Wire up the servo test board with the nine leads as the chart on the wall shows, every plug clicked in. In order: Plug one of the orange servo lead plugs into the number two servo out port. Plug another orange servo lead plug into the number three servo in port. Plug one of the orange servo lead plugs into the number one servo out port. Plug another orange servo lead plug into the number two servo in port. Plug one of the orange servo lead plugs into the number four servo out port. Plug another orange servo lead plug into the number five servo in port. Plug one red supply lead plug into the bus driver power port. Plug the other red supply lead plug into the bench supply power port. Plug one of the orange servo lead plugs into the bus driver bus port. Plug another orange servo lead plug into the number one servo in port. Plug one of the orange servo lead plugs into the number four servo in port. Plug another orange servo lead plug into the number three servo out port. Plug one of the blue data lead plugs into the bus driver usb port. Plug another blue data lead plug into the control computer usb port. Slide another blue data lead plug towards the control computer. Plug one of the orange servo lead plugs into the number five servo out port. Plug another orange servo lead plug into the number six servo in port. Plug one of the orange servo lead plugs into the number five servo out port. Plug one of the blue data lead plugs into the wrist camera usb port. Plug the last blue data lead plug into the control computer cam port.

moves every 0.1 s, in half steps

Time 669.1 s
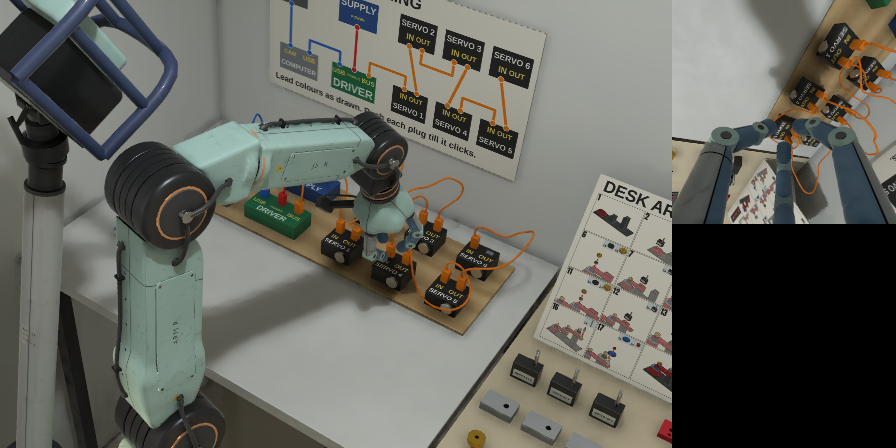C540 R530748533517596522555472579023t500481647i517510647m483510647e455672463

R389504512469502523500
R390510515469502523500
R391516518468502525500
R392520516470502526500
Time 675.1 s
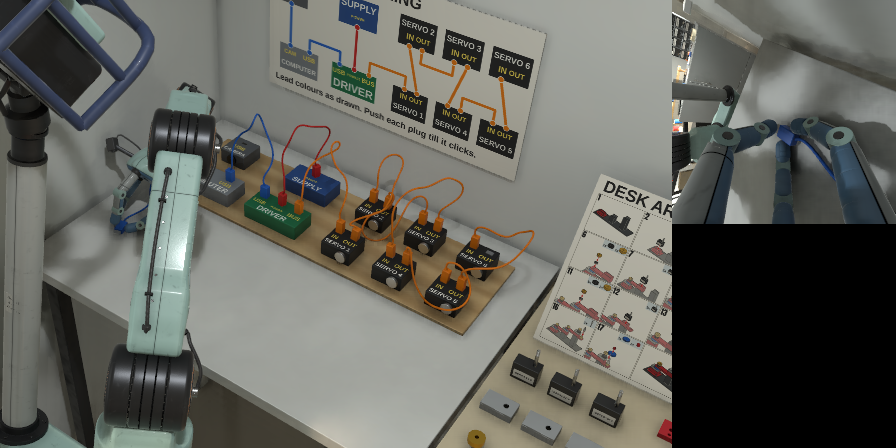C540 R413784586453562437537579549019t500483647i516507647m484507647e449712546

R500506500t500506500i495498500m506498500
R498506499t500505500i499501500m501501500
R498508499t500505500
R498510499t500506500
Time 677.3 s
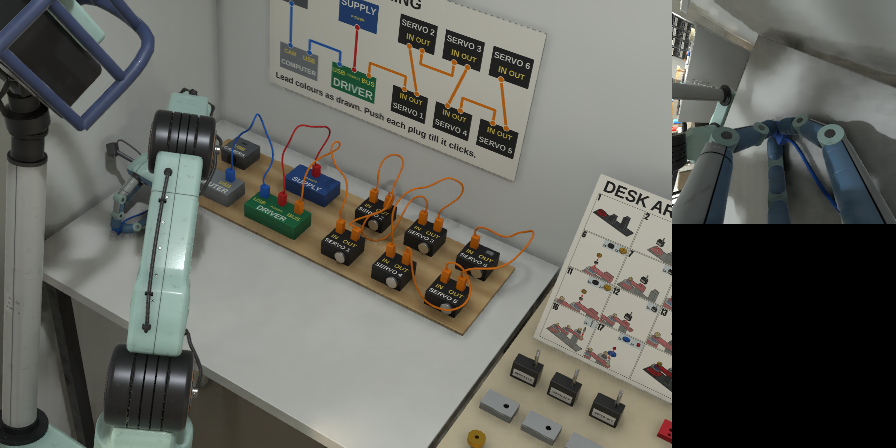C540 R413787586453562437537579549014t500483647i512495642m486495644e449713547

hold
Ri484503494m519503492
Rt500515493i483502494m520501492
Rt500524486i472495482m531494480
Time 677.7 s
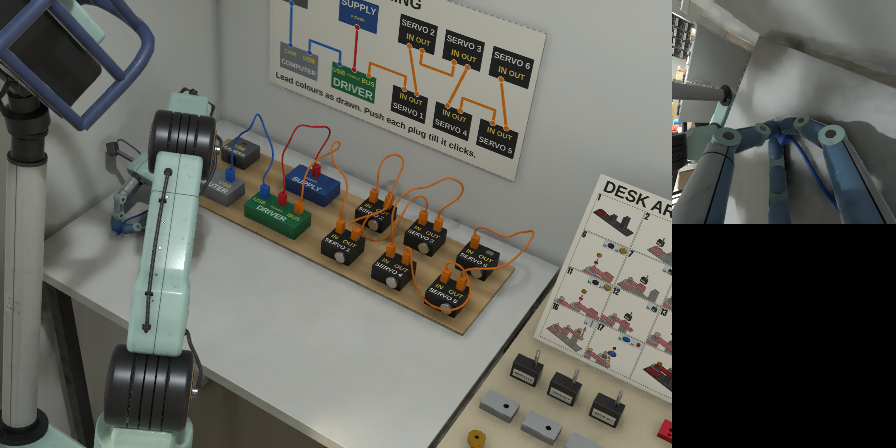C540 R413787586453561437537579549012t500485646i513497644m486497645e449713547

Rt500526484i467491475m535491474
Rt500523485i467490474m535490472
Rt500521487
hold
Ri467490474
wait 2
Rt500491500m536490472
Rt500488499
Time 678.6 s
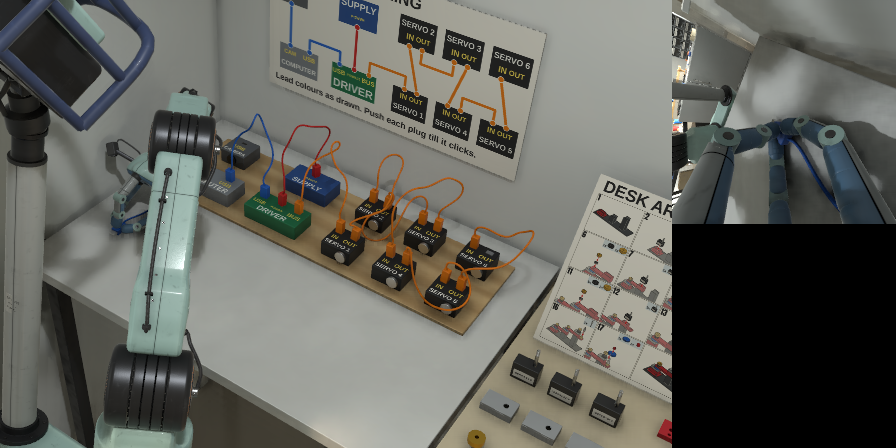C540 R413787586453561437537579549013t500484644i512495643m487495644e449713547

Rt500489498
Rt500491498i467495476m535495474
Rt500498500m535497476
Rt500505501
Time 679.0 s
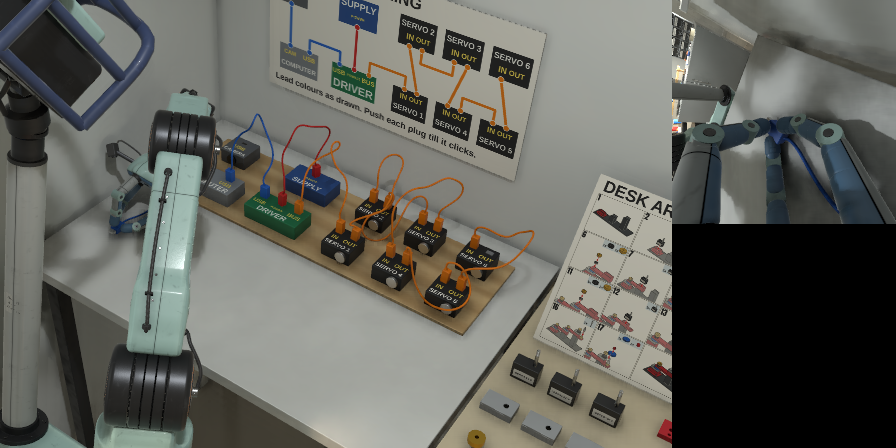C540 R413787586453562437537579549021t500475643i512493642m487492643e449713547

hold
hold
Rt500506501
Rt500510500
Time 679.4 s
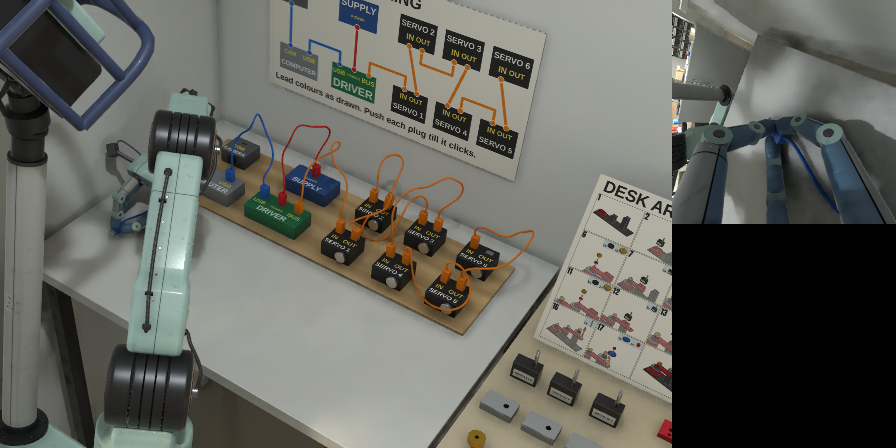C540 R413787586453562437537579549017t500480645i512493642m487492643e449713547

Rt500514498
Rt500516495
R500500500t500516493m536495474
R500492500t500515491i467493476
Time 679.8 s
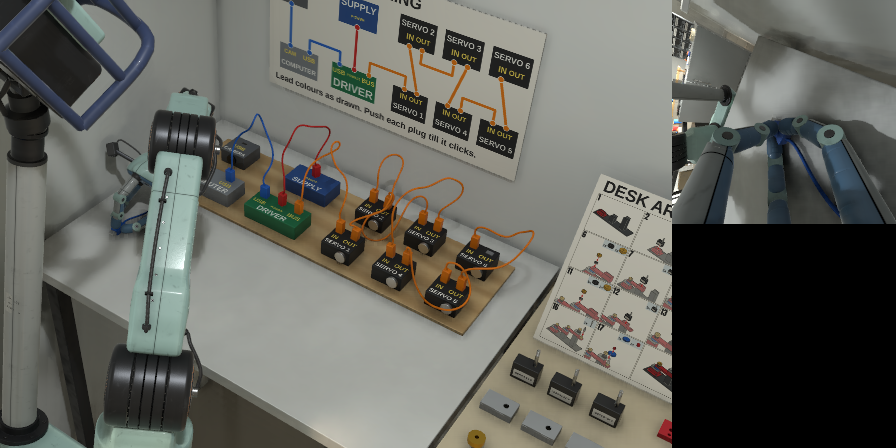C540 R413787586453561437537579549013t500484646i512496643m487495644e449713547

R500482500
R501472498
R500468496
R499464490
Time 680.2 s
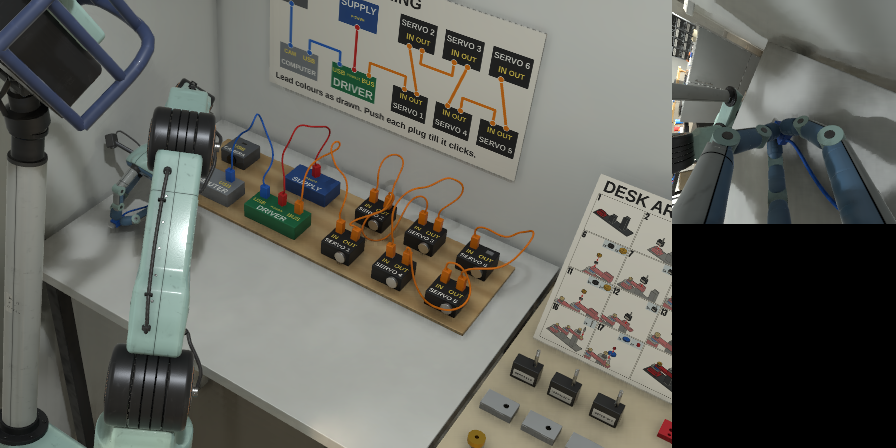C540 R413781585453562437537579549010t500487643i512497643m486495645e449711545

R498466487
R498478492
R499492497
hold
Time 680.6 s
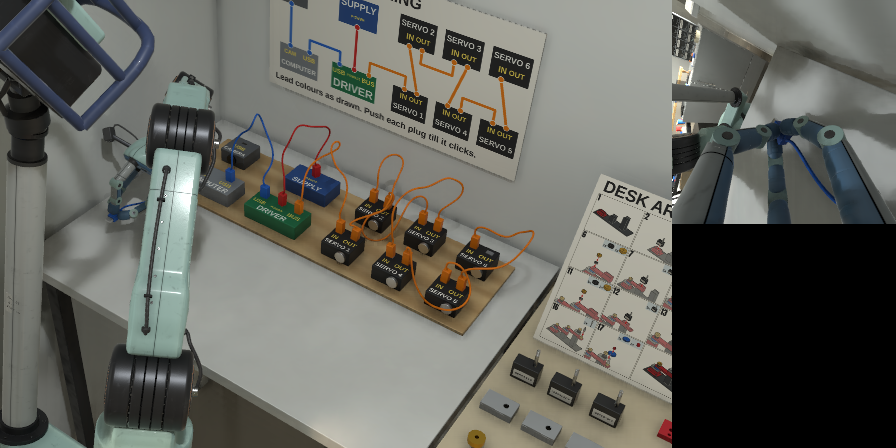C540 R413777584453562437537579549010t500487643i512497643m486495645e449708543

hold
R489502479
R478502459503500499500
R467500442504500498500
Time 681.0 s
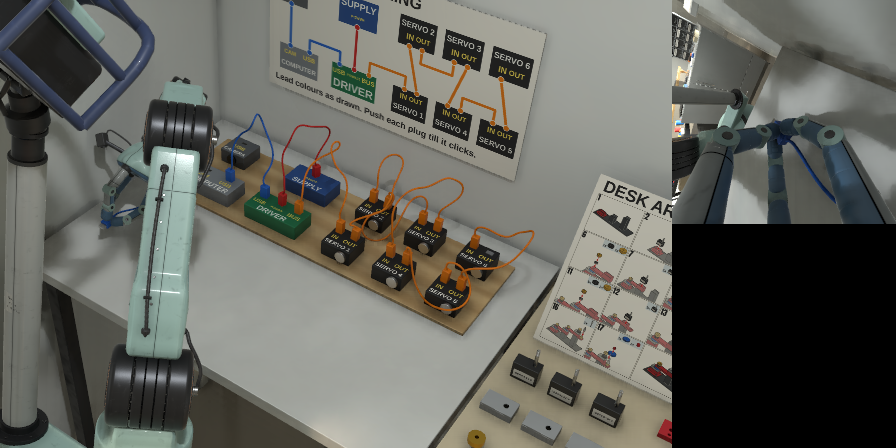C540 R409777578453562437537578550010t500487643i512497643m486495645e449704540

R461502434505500496500
R456502431505500496500
R454498430505500496500
R453498431505500496500
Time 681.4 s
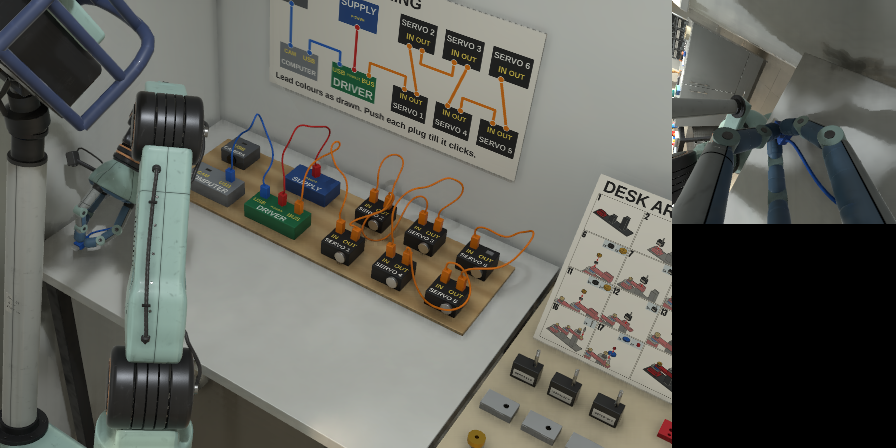C540 R400778563455566440540575553010t500487643i511497643m486495645e447694530

R453496431507500497500
R459496428505500496500
R469496425504500498500
R485496421504500498500
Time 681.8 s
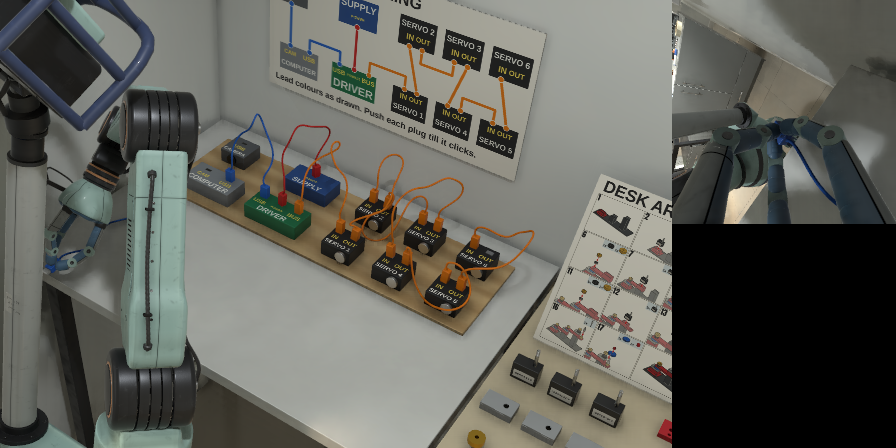C540 R391777547457569442541572556010t500487643i511497643m486495645e446686519

R502494419504500498500
R520494421504500498500
R535496428504500498500
R550496437505500496500
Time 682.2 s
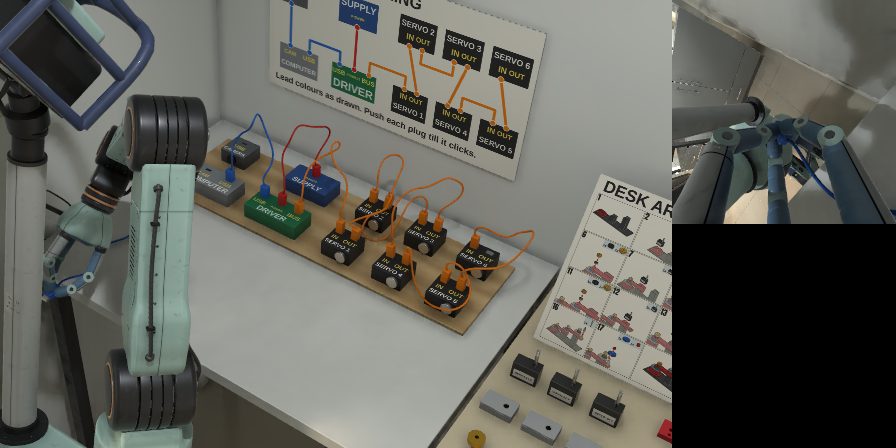C540 R397777530458572445543569558010t500487643i511497643m486495645e450679505

R563496447506500494500
R573496460506500494500
R579496471506498494500
R581496479506498494500
